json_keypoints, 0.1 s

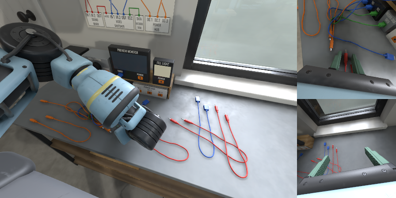R 505 -343 264, 69 11 -71, 15 -99 -1, 110. L 447 197 19, 35 61 -71, 87 -49 1, 31. Base. Head 17 46. Camera 230 24 433, 67 21 -72, 29 -96 0
{"right": {"points": [421.6, -356.6, 349.0, 495.2, -279.0, 264.2, 514.8, -407.5, 263.2]}, "left": {"points": [405.2, 122.9, 103.5, 469.1, 184.3, 18.8, 424.8, 209.0, 18.4]}, "base": [0.0, 0.0, 0.000], "head": [0.299, 0.799]}

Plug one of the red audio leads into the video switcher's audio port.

{"right": {"points": [421.7, -356.7, 349.0, 495.2, -279.0, 264.2, 514.8, -407.6, 263.1]}, "left": {"points": [402.5, 118.0, 103.6, 466.5, 179.3, 18.8, 422.2, 204.1, 18.4]}}
